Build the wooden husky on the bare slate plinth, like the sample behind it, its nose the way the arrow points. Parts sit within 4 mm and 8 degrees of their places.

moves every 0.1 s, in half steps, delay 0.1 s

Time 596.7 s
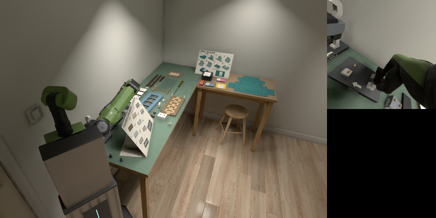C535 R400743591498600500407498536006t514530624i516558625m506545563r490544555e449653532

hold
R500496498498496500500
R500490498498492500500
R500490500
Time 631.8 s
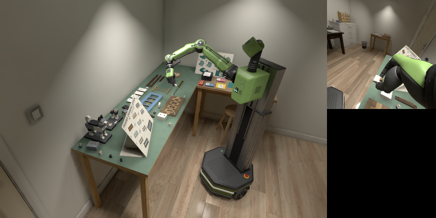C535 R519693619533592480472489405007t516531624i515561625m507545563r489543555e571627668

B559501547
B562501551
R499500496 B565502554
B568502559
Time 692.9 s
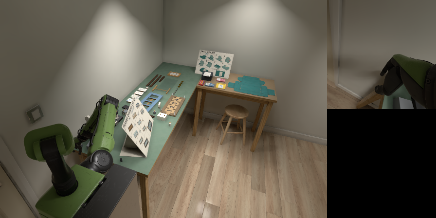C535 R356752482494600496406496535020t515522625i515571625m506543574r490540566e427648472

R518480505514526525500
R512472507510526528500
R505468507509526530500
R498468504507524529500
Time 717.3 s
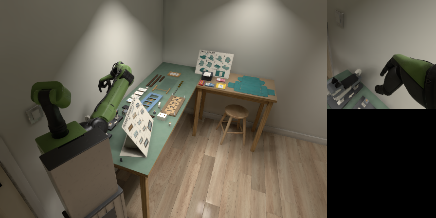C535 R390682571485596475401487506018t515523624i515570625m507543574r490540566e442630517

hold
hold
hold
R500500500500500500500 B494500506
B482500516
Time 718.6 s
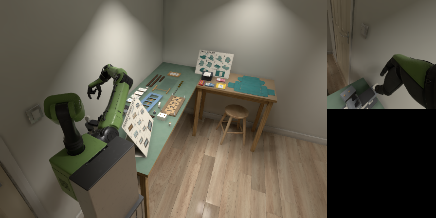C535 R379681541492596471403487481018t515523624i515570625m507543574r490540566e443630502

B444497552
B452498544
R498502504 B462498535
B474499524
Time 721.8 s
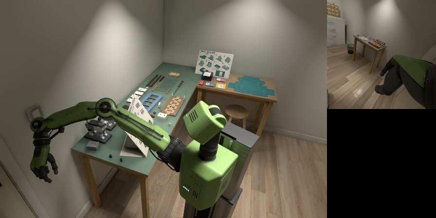C535 R385681380526596486497487401018t515523624i515570625m507543574r490540566e436630434

B470498541
B475498535
B479499528
R498500499 B484499520
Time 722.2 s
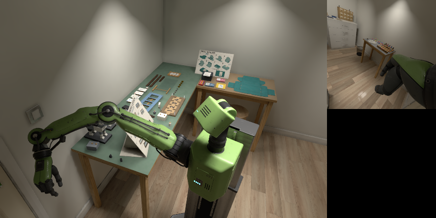C535 R397681366528596490512486402018t515523624i515570625m507543574r490540566e440630427

B488499514
R497500501 B493499509
hold
hold
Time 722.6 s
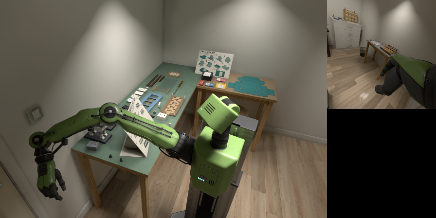C535 R402681363528596492517487402018t515523624i515570625m507543574r490540566e442630426

hold
hold
hold
hold
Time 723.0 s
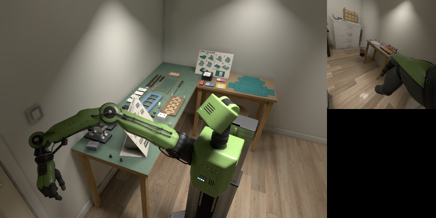C535 R401681363528596492517487402018t515523624i515570625m507543574r490540566e442630426

hold
hold
hold
hold
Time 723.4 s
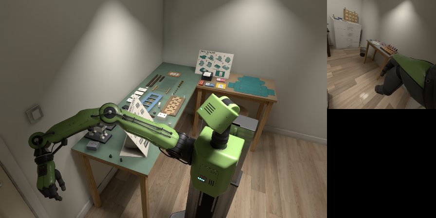C535 R401681363528596492517486402018t515523624i515570625m507543574r490540566e442630426

B499500500
B494500500
B485500499
B475500496
B466501490
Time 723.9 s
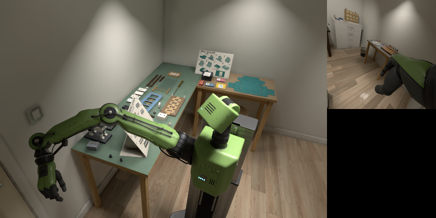C535 R404682363529596492518487403018t515523624i515570625m507543574r490540566e444630429

B459501488
B451501489
B445502490
B439502490
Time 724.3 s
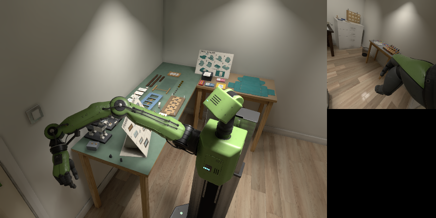C535 R411681379528596492517487402018t515523624i515570625m507543574r490540566e451630442

B435502492
B432502494
B429502494
B428502495
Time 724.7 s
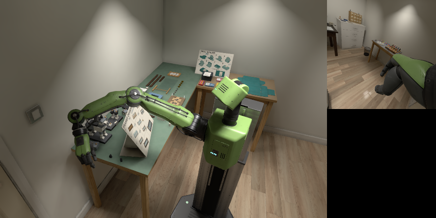C535 R424681406528596491515487402018t515523624i515570625m507543574r490540566e465630468

B428502497
B430502498
B432502499
B437501499
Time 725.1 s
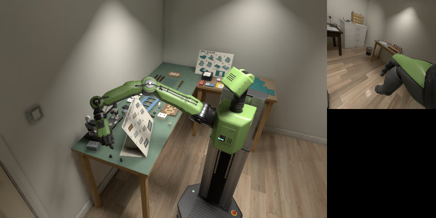C535 R440681439528596491514486402018t515523624i515570625m507543574r490540566e484630503

B441501500
B448501500
B454501499
B461501500
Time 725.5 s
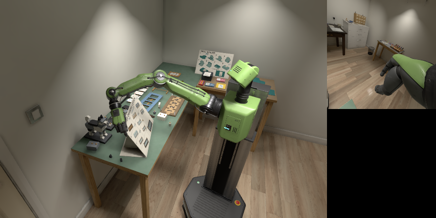C535 R451681458528596490513486402018t515523624i515570625m507543574r490540566e494630519

B469501501
B479501501
B488501501
B494501499
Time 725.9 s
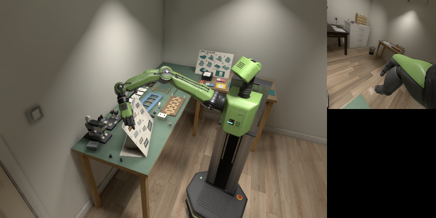C535 R459681471528596490513486402018t515523624i515570625m507543574r490540566e501630531

B491501489
B480501474
R503496509 B466502459
R506494516 B455503449
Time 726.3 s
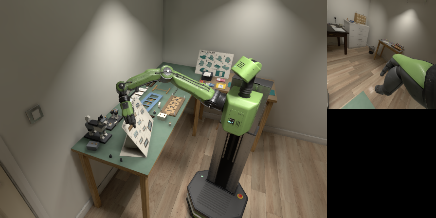C535 R459682478528596490509487401018t515523624i515570625m507543574r490540566e505630539

R505494512 B447503441
B441504435
B437504430
R502498502 B437505428
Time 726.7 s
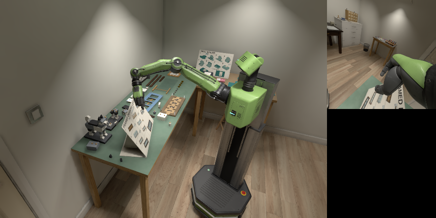C535 R471682534525596484489487402018t515523624i515570625m507543574r490540566e532630588

B440504430
B445504436
B452503446
R497500490 B462502457
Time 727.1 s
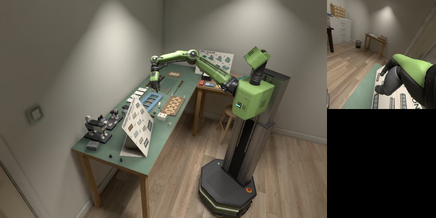C535 R493681581521595479471486405018t515523624i515570625m507543574r490540566e557630617

B473501472
R495502493 B485501486
R494504491
hold
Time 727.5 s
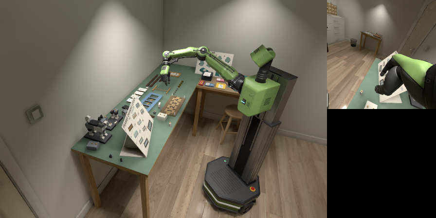C535 R508681603519596477462486409018t515523624i515570625m507543574r490540566e575630633

hold
hold
hold
hold
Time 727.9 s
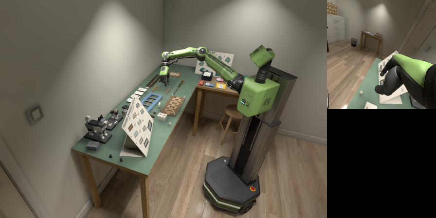C535 R506682601519596478462487408018t515523624i515570625m507543574r490540566e574630633

hold
hold
hold
R502498500
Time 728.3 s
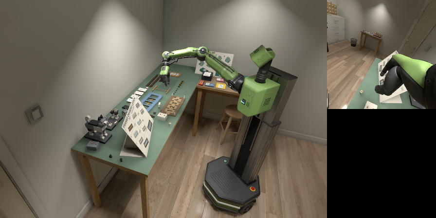C535 R507682602519596478462487409018t515523624i515570625m507543574r490540566e575630633

R500502498
R491520488501504504500
R484542475504508507500
R477562462504512509500e496506499
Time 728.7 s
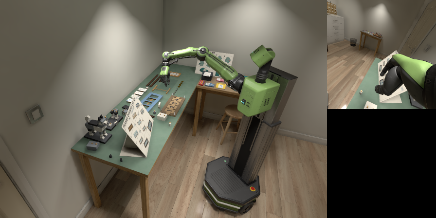C535 R506683601518596478461486409018t515523624i515570625m507543574r490540566e574630633

R478576454505514513500
R481584453505514513500
R486578456507516515500
R494578456507516515500
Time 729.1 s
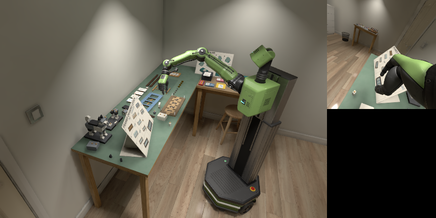C535 R501700591507598481453486413018t515523624i515570625m507543574r490540566e573633633

R501574459507516515500
R508570461507516515500
R513566466507516513500
R518562469509514512500
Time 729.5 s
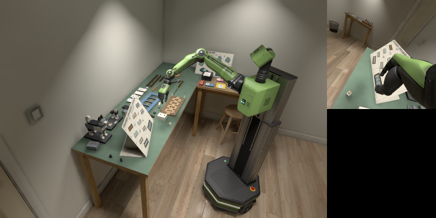C535 R501714584497599485446486417018t515523624i515570625m507543574r490540566e573634634

R525558472509514514500
R529552473509514514500
R534548478509516514500
R539542481509514514500
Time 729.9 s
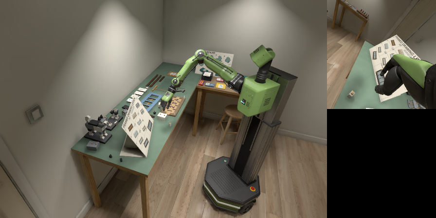C535 R506727578486599493438485423018t515523624i515570625m507543574r490540566e572636634

R542534485509514512500
R535524490508512510500
R524514497508508507500
R512506499
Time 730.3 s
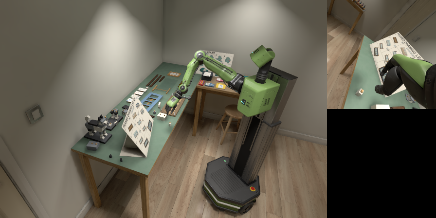C535 R513734575477597501432484428018t515523624i515570625m507543574r490540566e571639634

hold
hold
hold
hold
hold
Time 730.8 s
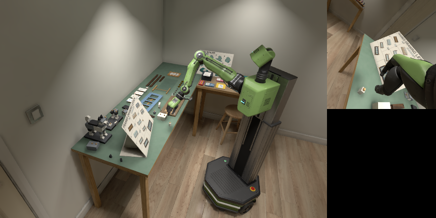C535 R515735575476597503432485429018t515523624i515570625m507543574r490540566e571638634

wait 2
R500504500
R500516500e500518500
R500534500e500532498
R498548498e497540495
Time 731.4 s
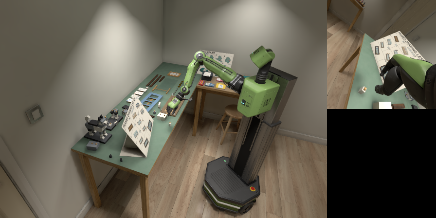C535 R515737575476597503432485429018t515523624i515570625m507543574r490540566e571640634

R498554498e494544493
R500554498e497544495
R500546498e500544500
R499532496e503540505
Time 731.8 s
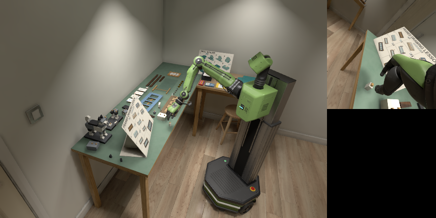C535 R515748576477597504431486429018t515523624i515570625m507543574r490540566e570649633

hold
hold
hold
hold
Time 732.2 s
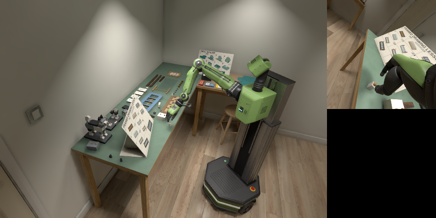C535 R515751575476597503432485429018t515523624i515570625m507543574r490540566e571654633

hold
R497508503495500489500
R495514505491498477500
R495518505494498471500
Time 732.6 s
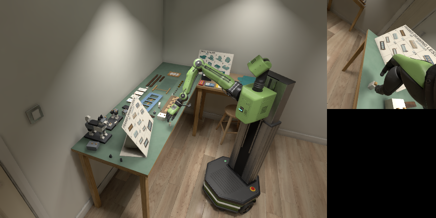C535 R515753576483599500431488429018t515523624i515570625m507543574r490540566e570654633

R495518503498500472500
R498520498505502487500
R501520496513504503500
R503522497519504512500
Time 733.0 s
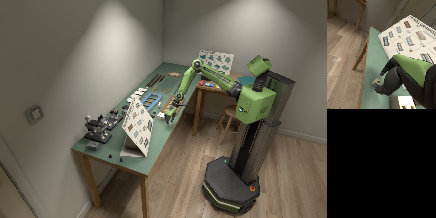C535 R514756576495600501430497429018t515523624i515570625m507543574r490540566e567653627

R503520497519504512500
R502516498514502507500
R502512498507502505500
hold
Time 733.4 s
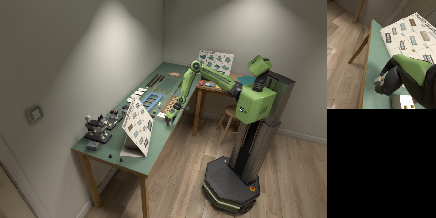C535 R515760576488598513428500431018t515523624i515570625m507543574r490540566e562651618

R500502500
hold
hold
Rt500505500i500495500
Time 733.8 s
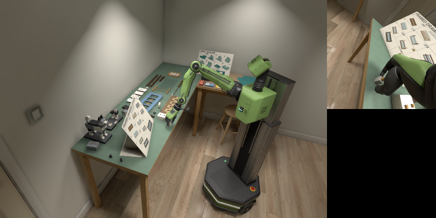C535 R515761576487598513428500431018t515523624i515570625m507543574r490540566e562651618

hold
Rt500505500i500495500
R500500500500500500500t500504500i500494500
Rt500504500i500494500
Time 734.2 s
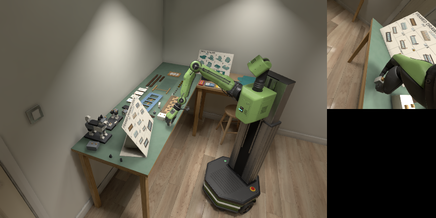C535 R515761576487598513428500431010t515529624i515565626m507543574r490540566e562651618

Rt500504500i501494500
Rt500504500i501494500
Rt500502500
Rt500504499i500495498
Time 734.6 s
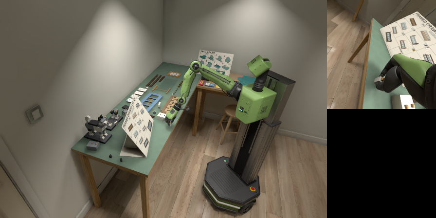C535 R515761576487598513428500431005t515531625i516560626m507543574r490540566e562651618

Rt501508497i501492496m500500498r500501498
Rt501512496i502489496m500500497r500500497
hold
Rm500500497r500500497
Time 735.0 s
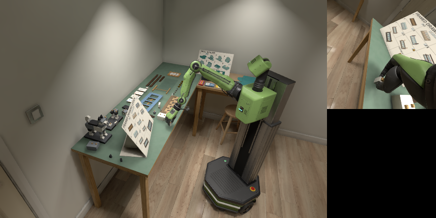C535 R515761576487598513428500431004t515532624i516559625m507544572r490540563e562651618

R500496498m500500497r500500497
R500490500496498501500m500500497
R502482500494494501500m500500497r500500497
R503468503492492508500
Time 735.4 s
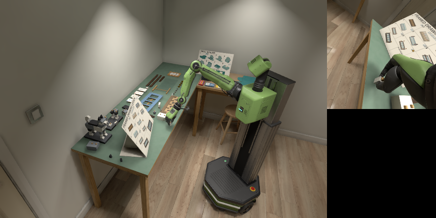C535 R515759576487599511429498430003t515533624i516559626m507544568r490540560e564651621

R505452503486492521500m500500497r500501497
R505454503487494523500
R504476501m500500497
Rr500501499
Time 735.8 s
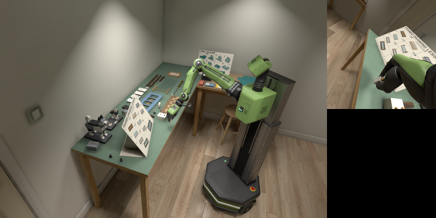C535 R515751576474597503433484427004t515533624i516559626m507544565r490541557e571655634

R499500496500500500500
Rt502511497m500501499r500501499
R500494498498496498500
R496486491497488497500
